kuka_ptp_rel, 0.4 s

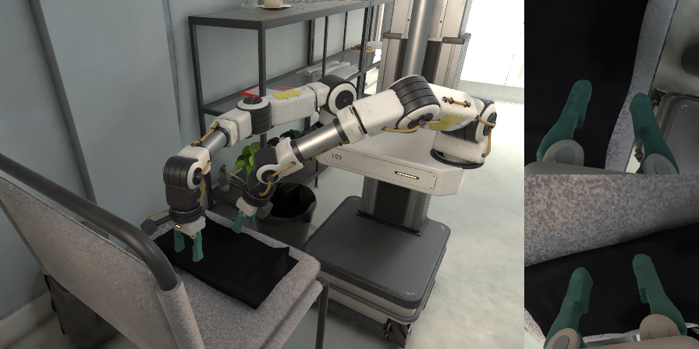R joints 33 93 88 48 88 -83 16, 631 -249 522, 7 0 -100, 0 -100 0, 42. L joints -14 65 40 70 -26 41 -42, 477 -208 523, 2 -38 -93, -100 0 -2, 40. Torso joints 296. Camera 1052 268 1075, -71 -51 -49, -58 81 -2

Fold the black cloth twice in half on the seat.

R: PTP_REL {A1 -0.58, A2 2.44, A3 -1.34, A4 -0.37, A5 -0.93, A6 2.58, A7 0.43}
L: PTP_REL {A1 -5.14, A2 5.67, A3 -2.02, A4 -7.88, A5 -0.95, A6 1.60, A7 0.56}
L: GRIP(35.8)
